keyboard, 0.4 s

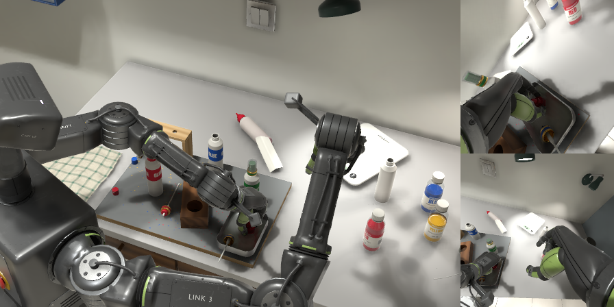R 181 859 930, -27 94 22, 63 0 78, 33, tips 15 14 124, 15 80 125, 6 44 74, -10 40 66, -21 39 59. L 51 1153 1011, -4 100 3, -72 -1 -69, 11, tips 16 -28 124, 15 -64 125, 7 -45 65, -10 -42 58, -22 -42 52. Base. Camera 1187, 0 67 74, 100 0 0

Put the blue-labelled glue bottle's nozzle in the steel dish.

L> z10 thumb 0 8 1 index 0 -10 0 middle 0 1 4 ring 0 1 3 little -1 0 4
